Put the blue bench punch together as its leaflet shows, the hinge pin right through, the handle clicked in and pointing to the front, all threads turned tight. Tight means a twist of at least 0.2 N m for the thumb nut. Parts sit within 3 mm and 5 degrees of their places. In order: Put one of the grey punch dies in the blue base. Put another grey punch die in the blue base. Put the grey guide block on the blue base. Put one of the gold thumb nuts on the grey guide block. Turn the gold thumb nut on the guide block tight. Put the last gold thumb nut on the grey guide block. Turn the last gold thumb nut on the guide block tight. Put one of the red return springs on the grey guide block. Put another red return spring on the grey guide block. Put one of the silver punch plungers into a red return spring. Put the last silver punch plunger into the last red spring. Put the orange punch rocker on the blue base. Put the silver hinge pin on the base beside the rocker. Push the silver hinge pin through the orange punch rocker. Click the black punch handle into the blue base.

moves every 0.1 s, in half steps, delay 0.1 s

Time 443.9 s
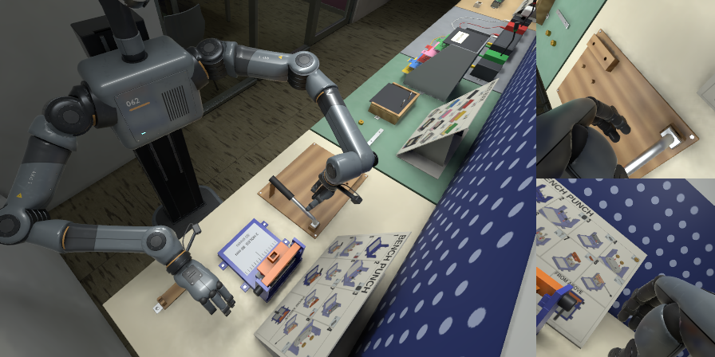C554 R479683292538586466565449444034t517521624i526572625m506572624r487540567e354653329 L545688369449583478452451427066t517494624i527412625m506412625r487460567e532615444

R500500500
hold
R497498505 L497500505 B502500500
R492500509 L493500510 B505500500
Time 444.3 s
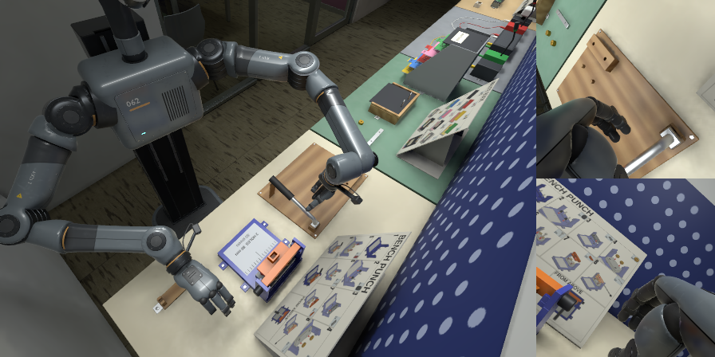C554 R478683292538586466565449444034t517521624i526572625m506572624r487540567e354653329 L545688369449583478452451427066t517494624i527412625m506412625r487460567e532615444

R490500512 L490500512 B509500500
R487502516 L486500515 B511500500
R486502517e483492503 L485500519 B513500500
R485500519 L484500521 B513500500
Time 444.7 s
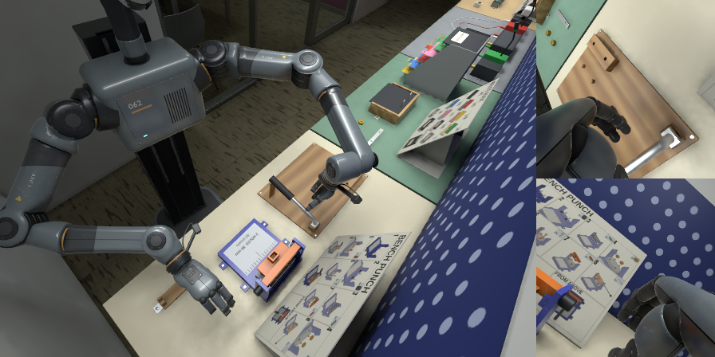C554 R478683292538586466565449444034t517521624i526572625m506572624r487540567e353653327 L545688369449583478452451427066t517494624i527412625m506412625r487460567e535614445

R485498519 L486500517 B511500500
R488500514 L488502514 B509500500
R492498509 L493500510 B506500500
hold
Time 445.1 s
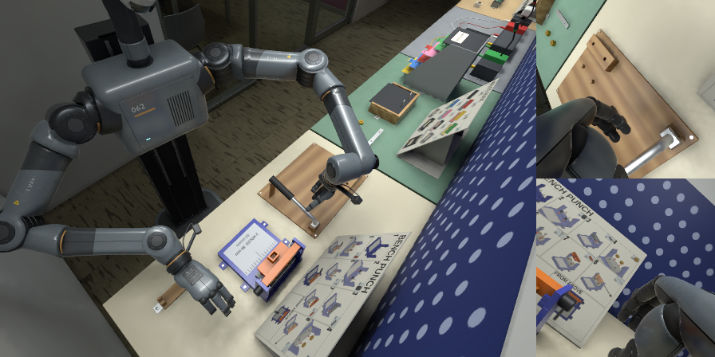C554 R479683292538586466565449444034t517521624i526572625m506572624r487540567e353652325 L546688369449583478452451427066t517494624i527412625m506412625r487460567e539613445

R499500502 L497498501
hold
hold
hold
